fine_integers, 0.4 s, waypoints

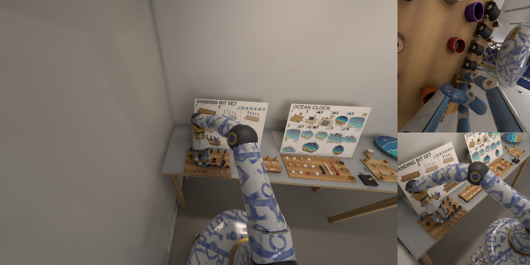R 392 291 878, -50 -36 -79, -82 -8 56, 15, tips 0 27 99, 9 4 148, -9 4 148. Base. Camera 15 180 1541, 64 25 -72, 36 -93 0
39160,29102,87761,19255,-15852,-2241,1512,0,2743,9936,874,380,14764,-883,405,14801,0,0,0

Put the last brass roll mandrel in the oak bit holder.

39219,29036,88945,19309,-15910,-2194,21,0,2691,10020,151,168,14498,-139,261,14518,5,3,0
